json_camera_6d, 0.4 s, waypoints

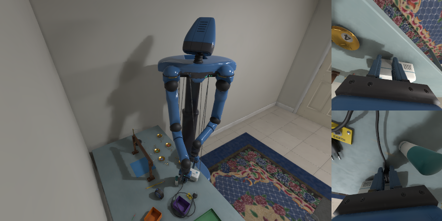R 160 575 1358, 4 78 62, -89 -25 37, 18. L 223 511 1452, -20 96 18, 88 26 -40, 31. Base. Camera 1260, -1 -83 -55
{"right": {"position": [0.160, 0.575, 1.358], "rotation": [-0.445, 0.571, -0.690, -0.895, -0.247, 0.372], "gripper": 0.018}, "left": {"position": [0.223, 0.511, 1.452], "rotation": [0.428, -0.078, 0.901, 0.881, 0.259, -0.396], "gripper": 0.031}, "base": [0.000, 0.000, 0.000]}

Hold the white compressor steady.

{"right": {"position": [0.164, 0.569, 1.365], "rotation": [-0.445, 0.572, -0.689, -0.895, -0.248, 0.371], "gripper": 0.000}, "left": {"position": [0.223, 0.511, 1.452], "rotation": [0.428, -0.078, 0.901, 0.881, 0.259, -0.396], "gripper": 0.031}, "base": [0.000, 0.000, 0.000]}
